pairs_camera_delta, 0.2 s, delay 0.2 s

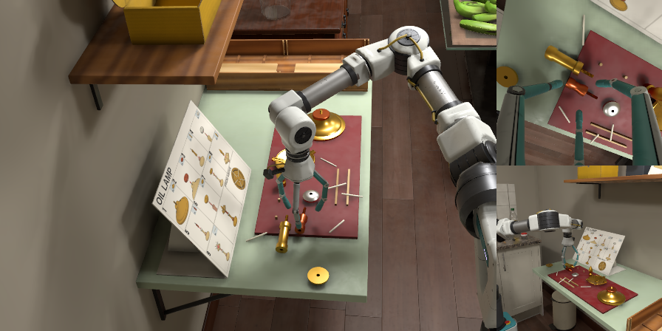R 144 127 1761, 10 75 65, 22 -66 72, 78, tips 0 -45 199, 39 23 199, -39 23 199. Base. Camera 2134, -10 -75 -65

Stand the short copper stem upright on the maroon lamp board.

position x=-2 y=-1 z=+2 rotation rx=-0.1 ry=+0.0 rz=+0.0 grip=+1 thumb thumb_x=+0 thumb_y=+0 thumb_z=+0 index index_x=+0 index_y=+0 index_z=+0 middle middle_x=+0 middle_y=+0 middle_z=+0 | base forward=+0 left=+0 turn_left=+0.0
